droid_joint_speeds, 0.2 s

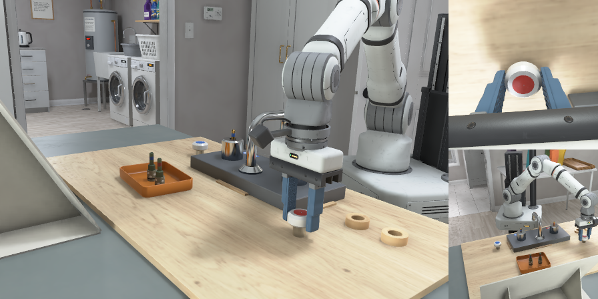R joints -46 43 74 0 64 22, 505 467 841, -1 0 -100, 40 -91 0, 41. Torso joints 359. Camera 765 1055 1117, -21 -94 -26, -98 21 3

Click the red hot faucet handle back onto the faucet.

[0.04, -0.26, 0.07, 0.00, 0.18, -0.04, 0.72, 0.000]
